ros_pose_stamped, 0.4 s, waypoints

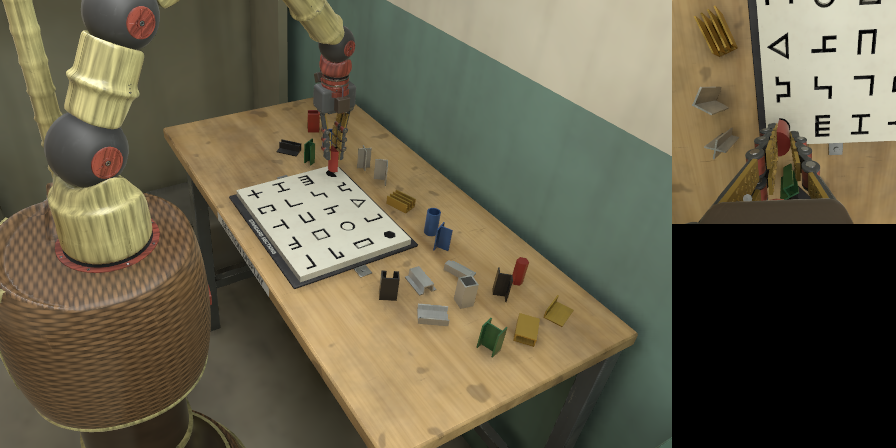R 587 271 95, 1 0 -100, -99 -13 -1, 16. Base. Camera 70 -939 876, 32 72 -61, 93 -37 4
pose: {position: {x: 0.5875, y: 0.2712, z: 0.0948}, orientation: {x: -0.750, y: 0.661, z: -0.001, w: 0.003}}
gripper: {position: 0.0161}
base: {forward: 0.0000, left: 0.0000, turn_left: 0.000}

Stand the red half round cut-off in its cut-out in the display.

pose: {position: {x: 0.5853, y: 0.2737, z: 0.0860}, orientation: {x: -0.750, y: 0.661, z: -0.001, w: 0.003}}
gripper: {position: 0.0000}
